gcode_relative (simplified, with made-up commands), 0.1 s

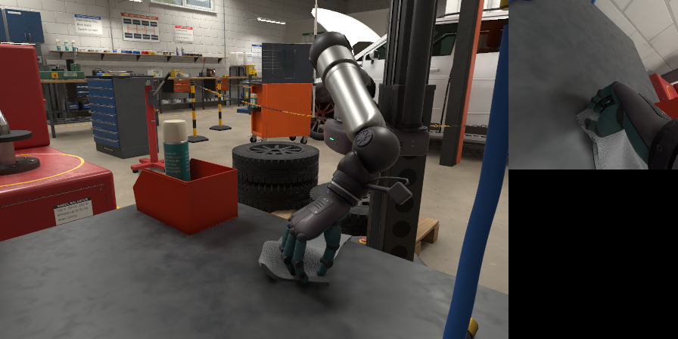R 316 639 16, 1 -5 -100, 96 30 0, 20, tips 15 29 124, 21 64 125, 4 64 125, -13 65 122, -28 67 109. Camera 430 1182 346, -3 -97 -26, -100 3 0

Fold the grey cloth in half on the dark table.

G91 G1 X0.8 Y0.7 Z-0.1 A0.0 B0.0 C0.0 S20.7
